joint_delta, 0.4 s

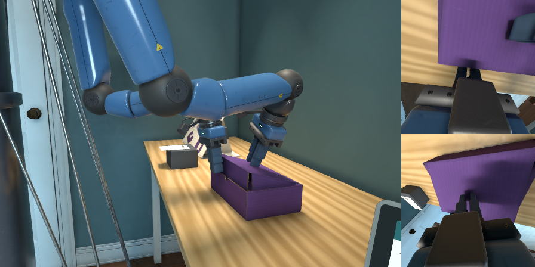R joints -11 17 82 24 -102 16, 498 -43 116, -14 38 -91, -4 -93 -38, 12. L joints -29 -1 101 1 -92 28, 413 23 84, 12 -9 -99, -3 -100 9, 12. Torso joints 761. Base. Camera 97 -676 309, 35 92 -16, 93 -36 0

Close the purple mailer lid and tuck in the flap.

R492454531482572499501 L517411620477534477501 B500500500
